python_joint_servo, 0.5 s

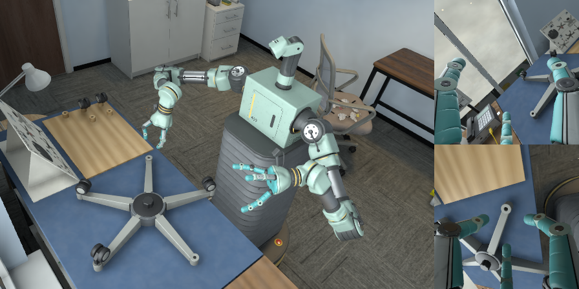R joints 63 58 -55 129 117 -130 -26, 440 -292 135, 26 -4 -96, -67 71 -22, 68, tips 0 -42 146, 36 21 147, -36 21 146. L joints 24 54 7 144 -144 70 -85, 477 248 367, 88 -47 -8, -47 -88 -4, 142, tips 0 82 147, 71 -41 147, -71 -41 147. Torso joints 339. Base. Camera 1095 681 1172, -55 -51 -66, -75 65 12
right.servo_j([1.106, 1.008, -0.967, 2.250, 2.050, -2.264, -0.450])
right.gripper.move(0.068)
right.move_thumb(0.000, -0.042, 0.146)
right.move_index(0.036, 0.021, 0.147)
right.move_middle(-0.036, 0.021, 0.146)
left.servo_j([0.421, 0.934, 0.128, 2.517, -2.505, 1.228, -1.480])
left.gripper.move(0.142)
left.move_thumb(0.000, 0.082, 0.147)
left.move_index(0.071, -0.041, 0.147)
left.move_middle(-0.071, -0.041, 0.147)
torso.move(0.339)
base.move(0.000, 0.000, 0.000)

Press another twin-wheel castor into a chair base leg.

right.servo_j([1.079, 1.043, -0.942, 2.256, 1.998, -2.246, -0.468])
left.servo_j([0.422, 0.934, 0.127, 2.517, -2.506, 1.229, -1.480])
